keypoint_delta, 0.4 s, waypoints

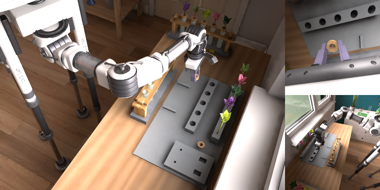R 243 951 818, 15 99 -8, -47 0 -88, 29. Base. Camera 1880, 1 80 60, 100 -1 0

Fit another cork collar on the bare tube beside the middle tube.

R341462475498499496503499504 B500500500
